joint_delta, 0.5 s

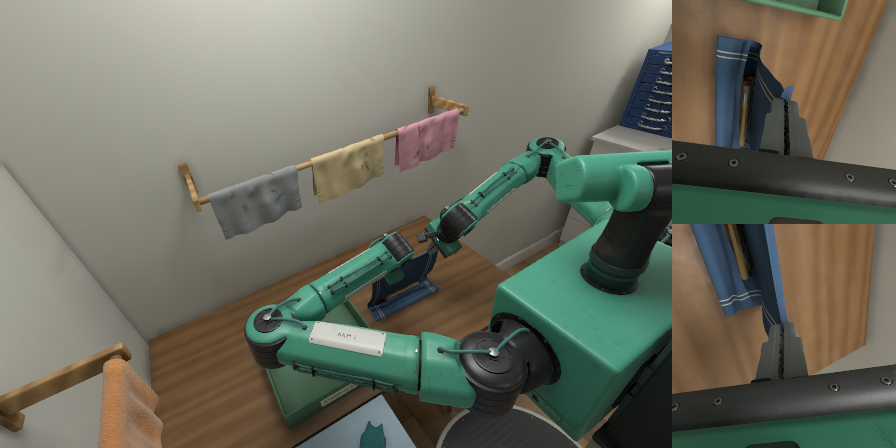R joints 98 24 -99 122 65 -87 12, 517 -31 965, 48 -1 -88, 88 -2 48, 2. L joints 93 49 -94 131 61 -83 -7, 525 175 964, 49 -1 -87, 87 -2 49, 2. Torso joints 592. Base. Camera -103 559 1730, 74 -32 -60, -48 -87 -13

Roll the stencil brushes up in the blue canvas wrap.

R488491492545484479553501 L495508480551477490545501 T498 B500500500
